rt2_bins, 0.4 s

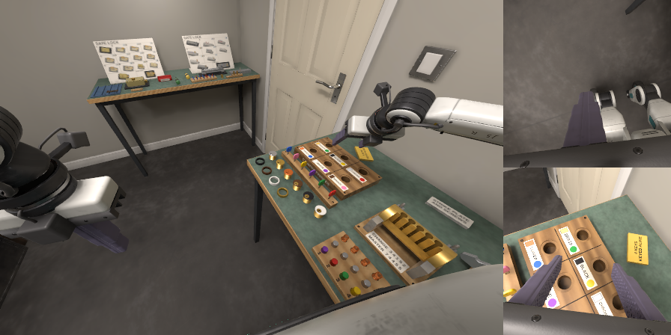R 526 -479 982, 56 -25 -79, -41 -91 0, 80. L 340 200 998, 0 0 -100, -3 -100 0, 0. Base. Head -15 45. Camera 148 -21 1342, 68 -18 -71, -26 -97 0

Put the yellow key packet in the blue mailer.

0 149 58 125 128 129 124 96 128 128 128 128 128 128 255 128 128 128 128 128
